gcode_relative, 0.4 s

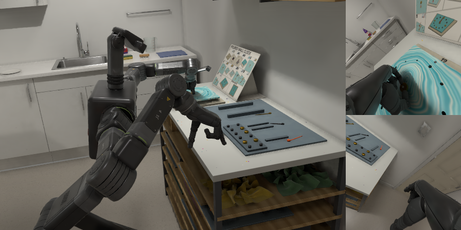R 339 -338 186, 0 1 -100, 100 0 0, 65, tips 15 -9 124, 15 99 126, 7 44 74, -10 40 66, -21 39 60. L 424 651 37, 0 0 -100, 3 -100 0, 9, tips 18 -29 107, 18 -63 108, 7 -44 64, -9 -41 57, -21 -40 52. Base. Camera 181 -1267 645, 6 93 -36, 99 -9 -7

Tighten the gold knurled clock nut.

T1 G91 G1 X-0.8 Y0.4 Z0.4 A0.0 B0.0 C0.0 S64.6
T2 G91 G1 X1.7 Y1.8 Z-0.3 A0.0 B0.3 C-43.6 S0.0
T2 M100 (thumb) 0.1 -1.0 -1.0
T2 M100 (index) 0.1 1.0 -1.0
T2 M100 (middle) -0.2 -1.0 -0.9
T2 M100 (ring) -1.1 -2.0 -0.9
